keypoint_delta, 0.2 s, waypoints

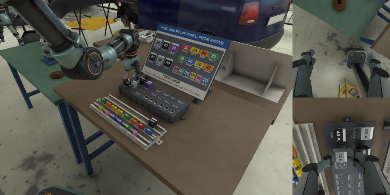R -60 498 812, 5 100 4, 69 -6 72, 21, tips 0 -19 145, 12 19 146, -12 19 146. L -729 358 994, 0 100 0, 96 0 -29, 126, tips 0 75 145, 12 -74 147, -12 -74 147. Base. Camera 1442, 1 59 81, 100 -1 0

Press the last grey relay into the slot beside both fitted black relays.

R500503499510498511490500490t500531483i500473488m500474489 L501500500 B500500500
